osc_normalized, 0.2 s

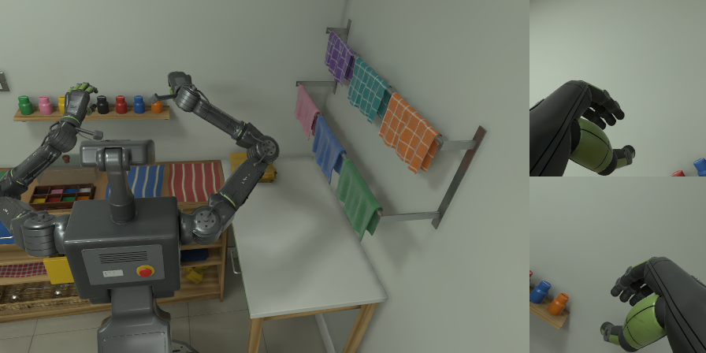R 548 -134 744, 68 11 -72, 72 11 69, 36, tips 15 21 124, 21 72 125, 4 72 125, -12 74 122, -28 75 109. L 534 140 718, 92 -22 -32, -32 7 -95, 36, tips 15 -21 124, 21 -73 125, 4 -73 125, -12 -73 122, -28 -75 109. Base. Camera -791 -165 1383, 77 -20 -60, -18 -98 10

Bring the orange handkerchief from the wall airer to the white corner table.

[0.054, -0.087, 0.240, 0.013, -0.054, -0.034, 0.25, 0.000, 0.000, 0.000, 0.000, 0.000, 0.000, 0.000, 0.000, 0.000, 0.000, 0.000, 0.000, 0.000, 0.000, 0.000, 0.049, -0.130, 0.247, -0.036, -0.115, -0.021, 0.24, 0.000, 0.000, 0.000, 0.000, 0.000, 0.000, 0.000, 0.000, 0.000, 0.000, 0.000, 0.000, 0.000, 0.000, 0.000, 0.000, 0.000, 0.000]
